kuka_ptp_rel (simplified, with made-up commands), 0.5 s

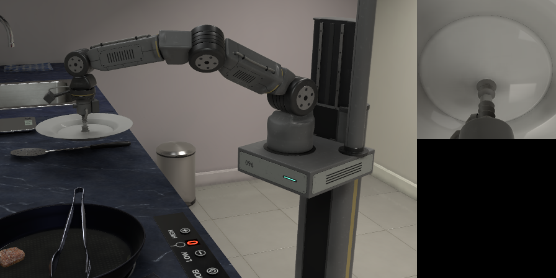R joints 7 58 -50 59 42 78 141, 595 -307 975, 0 0 -100, -18 -98 0, 0. Torso joints 474. Base. Camera 1279 1027 1410, -62 -72 -30, -76 65 1

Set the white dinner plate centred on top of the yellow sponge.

PTP_REL {A1 3.98, A2 0.07, A3 -0.46, A4 0.26, A5 0.28, A6 0.04, A7 0.09}
